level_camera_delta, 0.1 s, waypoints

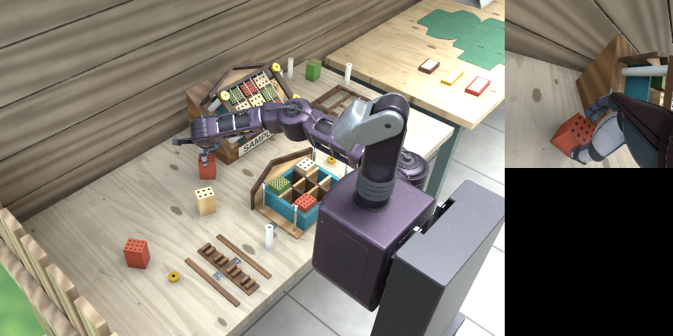R -145 995 1140, 0 100 0, 3 0 100, 52, tips 13 7 105, 20 71 106, 5 71 105, -8 34 55, -18 33 50. Base. Camera 1076, 0 67 74, 100 0 0

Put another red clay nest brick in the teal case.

R500512500500500500492t500503500i500495500m500494500r500500500l500500500 B501500500
